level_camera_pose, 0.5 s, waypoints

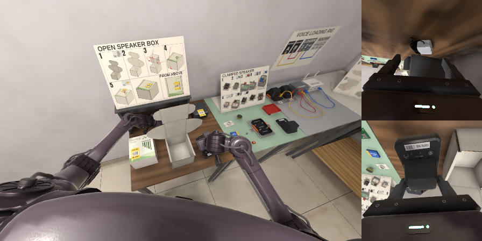R 135 575 312, 4 85 52, -93 22 -29, 74. L -97 684 516, 62 64 45, -59 0 80, 101. Base. Head 10 52. Camera 744, 0 79 61, 100 0 0
R534644328504585552407522471074 L476671379562564545441500580101 B500500500 E500500

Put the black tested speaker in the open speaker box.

R510637324499587550405515472064 L475671379561565546440500580101
